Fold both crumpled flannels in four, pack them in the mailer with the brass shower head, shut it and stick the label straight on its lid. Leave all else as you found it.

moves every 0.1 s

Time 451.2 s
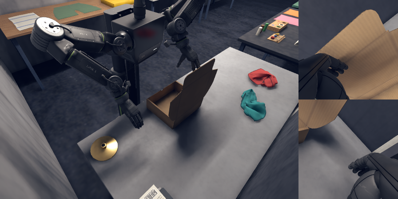C546 R484659373500600501577500436081t513490603i518589604m503590605r489590602l476588586e408567398 L548620421500600500423500564080t513510603i518411604m503410605r489410602l476412586e570547495

R500499501 L500499502
B501505499
B502518498
B504534497
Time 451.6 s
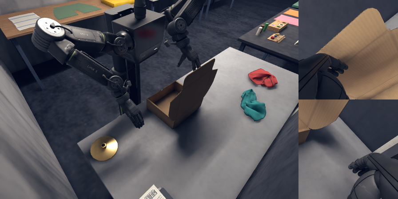C546 R485659375500600501577501436081t513490603i518589604m503590605r489590602l476588586e410567399 L550620422500600501423500564080t513510603i518411604m503410605r489410602l476412586e572547496

B506546496
B507551495
L502500503 B506548495
B504536496
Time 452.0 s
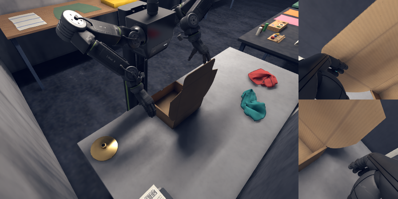C546 R501658390499600500576501435081t513490603i518589604m503590605r489590602l476588586e423567414 L566620438499600500424500565080t513510603i518411604m503410605r489410602l476412586e587547509

B502519498
B501507499
B502506499
B503514498
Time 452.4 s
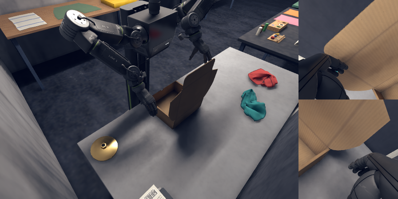C546 R501659391500600501575500434081t513490603i518589604m503590605r489590602l476588586e427567418 L567620438500600500425500566080t513510603i518411604m503410605r489410602l476412586e591547511

B505523498
B506531497
B508538496
B509544495
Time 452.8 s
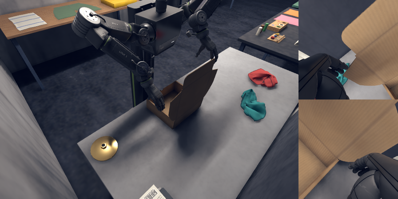C546 R513659401500600501575501434081t513490603i518589604m503590605r489590602l476588586e436567426 L579620447500600500425500566080t513510603i518411604m503410605r489410602l476412586e601547519

R498500500 B510550495
B511555495
B513560494
B514564493
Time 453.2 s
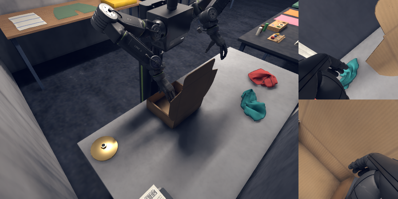C546 R529659414500600501574500432081t513490603i518589604m503590605r489590602l476588586e453567440 L596620459500600500426500568080t513510603i518411604m503410605r489410602l476412586e619547530

B514567493
B515570493
B516573492
B516574492
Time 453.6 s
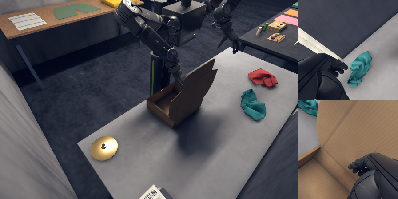C546 R551659431500600501572501431081t513490603i518589604m503590605r489590602l476588586e475567459 L618620475500600500428500569080t513510603i518411604m503410605r489410602l476412586e642547545

B516574492
B516574493
B516574492
B515572492
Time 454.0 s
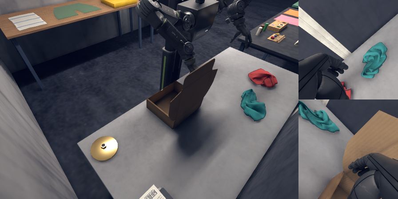C546 R574659449500600501571501429081t513490603i518589604m503590605r489590602l476588586e499567478 L643620491500600500429500571080t513510603i518411604m503410605r489410602l476412586e668547561

B514569493
B514565494
B513562494
B512557494
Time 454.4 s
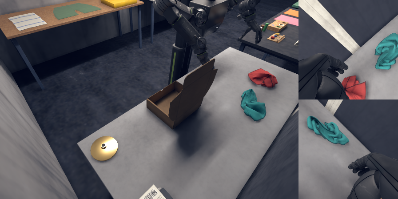C546 R595659464500600501569501428081t513490603i518589604m503590605r489590602l476588586e520567495 L664620505500600500431500572080t513510603i518411604m503410605r489410602l476412586e691547574

B511552494
B510546495
B508540496
B506533497
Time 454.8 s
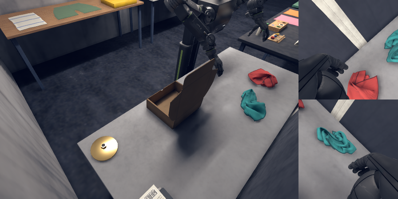C546 R609659474500600501568501427081t513490603i518589604m503590605r489590602l476588586e536567507 L679620514500600500432500573080t513510603i518411604m503410605r489410602l476412586e708547583

B505526497
B504519498
B503511499
hold
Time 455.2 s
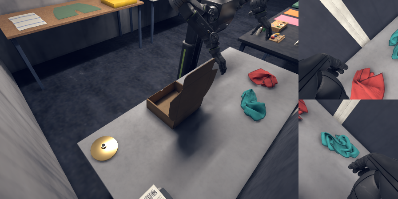C546 R615659478500600501568501427081t513490603i518589604m503590605r489590602l476588586e543567512 L685620518500600500432500573080t513510603i518411604m503410605r489410602l476412586e715547587

hold
hold
hold
hold
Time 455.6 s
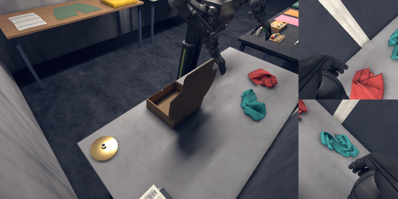C546 R614659477500600501568501427081t513490603i518589604m503590605r489590602l476588586e543567512 L684620517500600500432500573080t513510603i518411604m503410605r489410602l476412586e715547587

hold
hold
hold
hold
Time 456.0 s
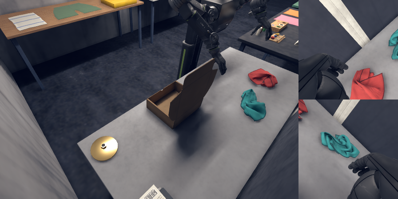C546 R614659477500600501568501427081t513490603i518589604m503590605r489590602l476588586e543567512 L684620517500600500432500573080t513510603i518411604m503410605r489410602l476412586e716547587

hold
Li501500500r500511501l500503502
Li502500500m501500500r500539494l501520506
Lm502500500r501551474l505547495
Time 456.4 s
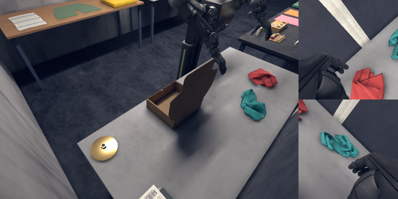C546 R614659477500600501568501427081t513490603i518589604m503590605r489590602l476588586e543567512 L684620517500600500432500573080t513510603i519411604m504410605r489427603l477419589e716547587

Lr502539458l506550470
Lr502517462l504531461
Lr500503479l501507471
Lr500501493
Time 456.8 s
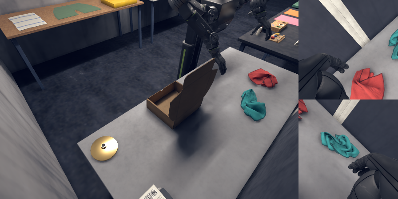C546 R614659477500600501568501427081t513490603i518589604m503590605r489590602l476588586e543567512 L684620517500600500432500573080t513511603i520411604m505410605r491466558l482468554e716547587

Lr500500498l500499497
Ll500500498
Ri501500500r500489501l500497502
Rm501500500r500467495l501480506
Ri502500500m502500500r501449473l505453495
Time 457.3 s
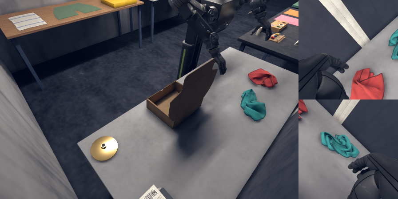C546 R614659477500600501568501427081t513490603i518589604m503590605r489582603l476585587e543567512 L684620517500600500432500573080t513511603i520411604m505410605r491466556l482467550e716547587

Rr502458459l506450470
Rr502480461l504469461
Rr501496482l501493473
Rl500501489
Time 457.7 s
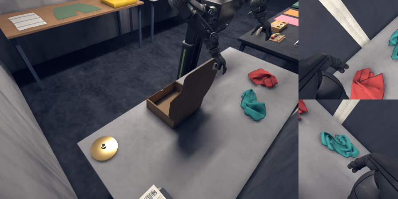C546 R614659477500600501568501427081t513489603i520589604m505590605r492533559l482532555e543567512 L684620517500600500432500573080t513511603i520411604m505410605r491466556l482467550e716547587

Rr500500498
R500496502r500500497l500500497e500497499 L500496502e500497499
R500489502e500490499 L500489502e500490499
R500480501e500482499 L500481502e500482499
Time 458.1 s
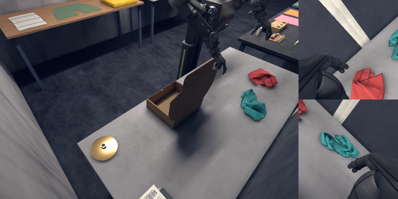C546 R614658478500600501568501427081t513489603i520589604m505590605r492533556l482533550e543566512 L684619517500600500432500573080t513511603i520411604m505410605r491466556l482467550e716546587

R500476501e500477499 L500476502e500477499
R500477501e500479499 L500478502e500478499
L500485501
hold
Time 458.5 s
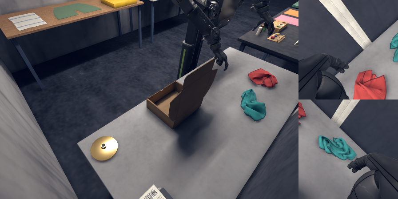C546 R614651477500600501568501427081t513489603i520589604m505590605r492533556l482533550e543560512 L684612517500600500432500573080t513511603i520411604m505410605r491466556l482467550e716540587

hold
hold
hold
hold
L499501503500499502500
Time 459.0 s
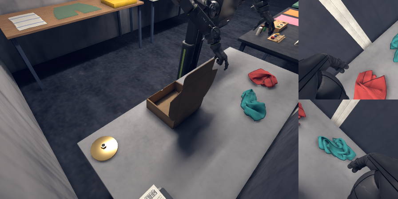C546 R614651477500600501568501427081t513489603i520589604m505590605r492533556l482533550e543559512 L684612517500600500432500573080t513511603i520411604m505410605r491466556l482467550e716539587

L496504505501496508500e504502501
L491510509502491517500e509505503
L485514513504485529500e515508505
L478516516505478541500e522513507
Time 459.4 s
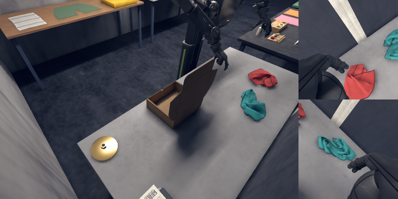C546 R614651477500600501568501427081t513489603i520589604m505590605r492533556l482533550e543559512 L680615519480598502426484566080t513511603i520411604m505410605r491466556l482467550e718541588

L471513517507469552500e528517510
L465506515510459562500e532523513
L464495509514449570500e536528516
L470482500519440578500e538532520
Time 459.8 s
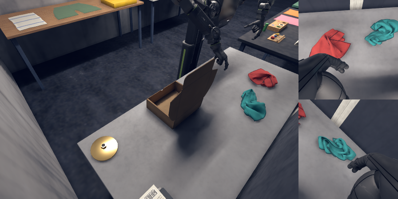C546 R614651477500600501568501427081t513489603i520589604m505590605r492533556l482533550e543559512 L668616523424564487435429527080t513511603i520411604m505410605r491466556l482467550e727546592

L483471489524431583500e540537524
R500499502 L504465477530424587500e540541528
L531466468536418589500e539544532
L560476464541415591500e536546536
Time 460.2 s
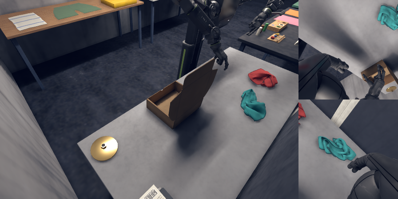C546 R614651477500600501568501427081t513489603i520589604m505590605r492533556l482533550e543559512 L666605515424505436510402480080t513511603i520411604m505410605r491466556l482467550e739558600

L586495468546413591500
L604520479549413590500
L611545497551415588500
L607567517550417584500e518542544
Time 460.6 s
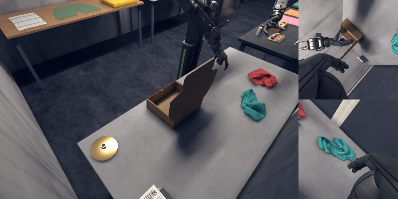C546 R614651478500600501568501427081t513489603i520589604m505590605r492533556l482533550e543559512 L698607505508515401596472503080t513511603i520411604m505410605r491466556l482467550e748572613

L595581537549421578500e513540543
L576587553547427571500e509537541
L555585564545434563500e505530538
L536576568541442554500
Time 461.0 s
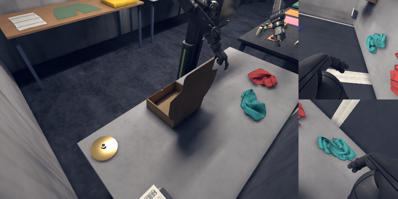C546 R615651478500600501568501427081t513489603i520589604m505590605r492533556l482533550e543559512 L728639523531585457552523582080t513511603i520411604m505410605r491466556l482467550e752584626

L521564565536451544500
L510549557530461535500
L503535544523471525500
L500521530515481516500
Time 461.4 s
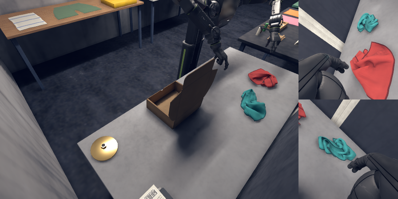C546 R614651478500600501568501427081t513489603i520589604m505590605r492533556l482533550e543559512 L731655542505600495506505600080t513511603i520411604m505410605r491466556l482467550e751589635

L499511516508490508500
hold
hold
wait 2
L499499501500500500500
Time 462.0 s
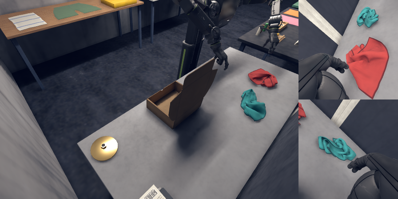C546 R614651478500600501568501427081t513489603i520589604m505590605r492533556l482533550e543559512 L730657544500600500500500600080t513511603i520411604m505410605r491466556l482467550e751589636

hold
R500500500500500499500
R502502499501501498500e496510498
R506506497502501495500e491521496
R512511496504501493500e487535492
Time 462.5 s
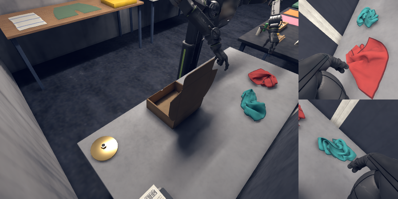C546 R616652477503600502567500426081t513489603i520589604m505590605r492533556l482533550e542561511 L730657544500600500500500600080t513511603i520411604m505410605r491466556l482467550e751589636

R520516495505499490500e486549488
R531520497507497489500e490561482
R544523500508493488500e499569475
R559523505508488488500e512571466
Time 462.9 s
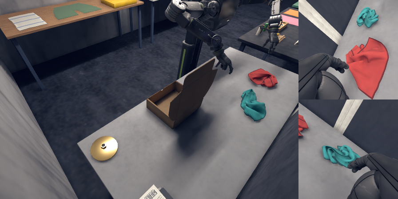C546 R626658476515598511570497429081t513489603i520589604m505590605r492533556l482533550e538579506 L730657544500600500500500600080t513511603i520411604m505410605r491466556l482467550e751589636

R573521511507481489500e529568459
R584515517505475492500e545560453 Le499500499
R589509523502470495500e559547450
R589501526498467497500e571530451
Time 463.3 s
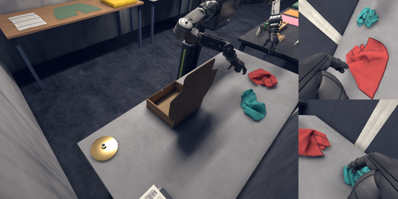C546 R653664482519596522586494450081t513489603i520589604m505590605r492533556l482533550e550600493 L730657544500600500500500600080t513511603i520411604m505410605r491466556l482467550e751589636

R584494527493466500500e578510454
R574489525488466503500e580490460
R562487520485468505500e576479469
R549486514484472506500e569470477
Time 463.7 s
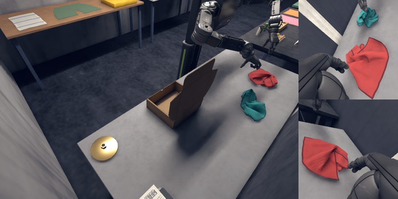C546 R674662489510598517598493481081t513489603i520589604m505590605r492533556l482533550e575600479 L730657544500600500500500600080t513511603i520411604m505410605r491466556l482467550e751590636

R538486509485477507500e557469486
R527488505486482506500e546470492
R517490502489488504500e531477496
R509494501493493502500
